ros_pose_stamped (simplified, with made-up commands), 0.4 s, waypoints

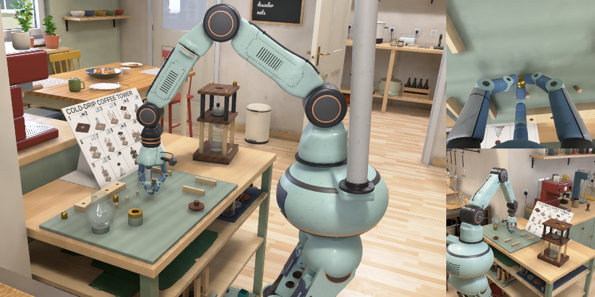R 502 -31 44, -1 0 -100, 88 47 -1, 11, tips 0 -13 145, 12 7 146, -12 8 146. Base. Camera 262 1290 657, 1 -94 -33, -100 -3 4
pose: {position: {x: 0.5018, y: -0.0312, z: 0.0440}, orientation: {x: -0.517, y: -0.856, z: 0.002, w: 0.002}}
gripper: {position: 0.0114}
thumb: {thumb_x: 0.0000, thumb_y: -0.0125, thumb_z: 0.1454}
index: {index_x: 0.0123, index_y: 0.0068, index_z: 0.1462}
middle: {middle_x: -0.0123, middle_y: 0.0077, middle_z: 0.1460}
base: {forward: 0.0000, left: 0.0000, turn_left: 0.000}

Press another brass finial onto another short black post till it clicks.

pose: {position: {x: 0.4875, y: -0.0796, z: 0.1133}, orientation: {x: -0.550, y: -0.835, z: 0.001, w: 0.002}}
gripper: {position: 0.0117}
thumb: {thumb_x: 0.0000, thumb_y: 0.0075, thumb_z: 0.1334}
index: {index_x: -0.0157, index_y: -0.0082, index_z: 0.1251}
middle: {middle_x: 0.0147, middle_y: -0.0082, middle_z: 0.1260}
